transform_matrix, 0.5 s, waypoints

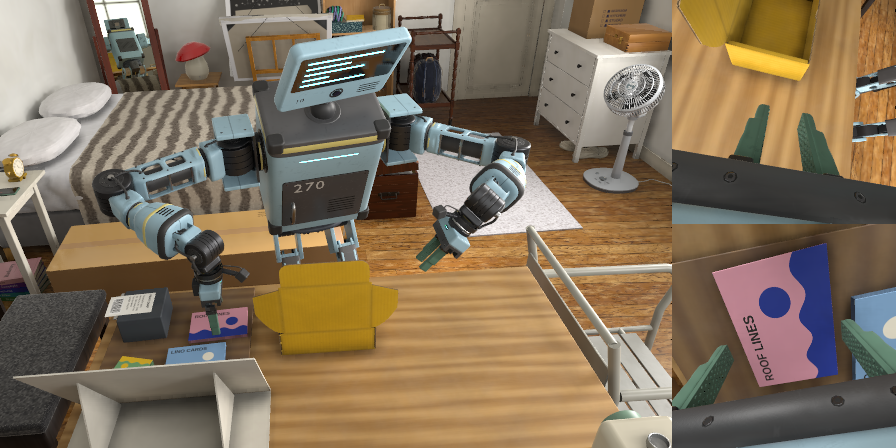R 386 -373 851, -2 -1 -100, 99 -14 -2, 110. L 500 146 979, -13 -63 -76, -98 20 0, 31. Base. Camera 1465 -333 1767, -82 22 -54, 28 96 -3
right matrix: 0.140 0.990 -0.017 0.386 0.990 -0.140 -0.008 -0.373 -0.010 -0.016 -1.000 0.851; gripper: 0.110
left matrix: -0.154 -0.979 -0.131 0.500 -0.746 0.202 -0.634 0.146 0.648 0.001 -0.762 0.979; gripper: 0.031
base: 0.000 0.000 0.000

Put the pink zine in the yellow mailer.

right matrix: 0.141 0.990 -0.014 0.386 0.990 -0.141 -0.008 -0.374 -0.010 -0.013 -1.000 0.824
left matrix: -0.154 -0.979 -0.132 0.500 -0.746 0.202 -0.634 0.146 0.648 0.001 -0.762 0.978
